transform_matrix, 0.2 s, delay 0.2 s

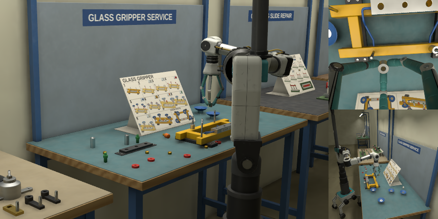R 151 -755 144, 1 1 -100, 92 39 1, 17, tips 0 -15 199, 14 7 199, -12 8 199. Base. Camera 87 1610 618, 12 -97 -21, -99 -13 2
matrix: -0.393 0.920 0.008 0.151 0.920 0.393 0.009 -0.755 0.005 0.011 -1.000 0.144; gripper: 0.017; thumb: 0.000 -0.015 0.199; index: 0.014 0.007 0.199; middle: -0.012 0.008 0.199
base: 0.000 0.000 0.000

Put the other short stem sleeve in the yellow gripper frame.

matrix: -0.368 0.930 0.001 0.125 0.930 0.368 0.000 -0.772 0.000 0.001 -1.000 0.134; gripper: 0.003; thumb: 0.000 -0.009 0.197; index: 0.005 0.002 0.196; middle: -0.004 0.003 0.196
